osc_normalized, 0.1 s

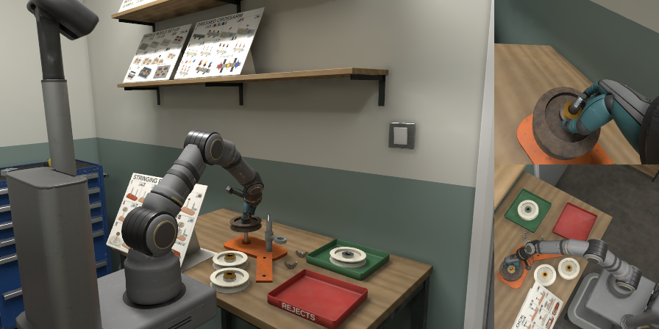R 595 197 107, -10 33 -94, 94 33 2, 20, tips 13 16 104, 12 59 105, 5 38 52. Base. Camera -411 -765 574, 71 68 -18, 68 -73 -2

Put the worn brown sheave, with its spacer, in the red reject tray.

[0.000, -0.001, 0.115, 0.000, 0.000, 0.000, 0.86, 0.000, 0.000, 0.000, 0.000, 0.000, 0.000, 0.000, 0.000, 0.000, 0.000, 0.000, 0.000]
